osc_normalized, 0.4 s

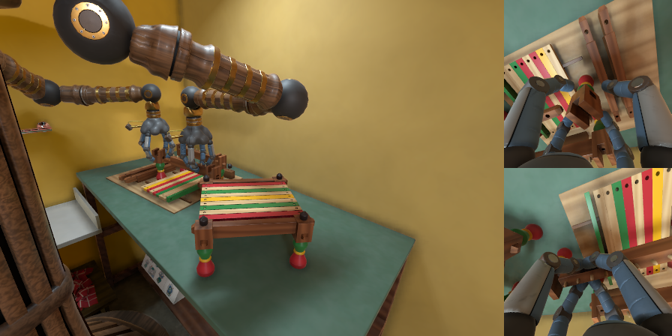R 533 -174 138, 2 -4 -100, 99 16 1, 18, tips 0 -21 175, 13 -15 171, -6 17 173, -19 10 174. L 616 89 132, 0 0 -100, -9 100 0, 77, tips 0 48 179, 48 0 179, 0 -49 179, -48 0 179. Base. Camera -311 -667 517, 89 27 -37, 31 -95 3

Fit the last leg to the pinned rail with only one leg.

[-0.003, -0.016, 0.001, -0.008, -0.009, -0.015, 0.97, 0.000, 0.000, 0.000, 0.000, 0.000, 0.000, 0.000, 0.000, 0.000, 0.000, 0.000, 0.000, -0.013, -0.013, -0.002, 0.000, 0.001, 0.598, 0.21, 0.000, 0.000, 0.000, 0.000, 0.000, 0.000, 0.000, 0.000, 0.000, 0.000, 0.000, 0.000, 0.000, 0.000, 0.000]
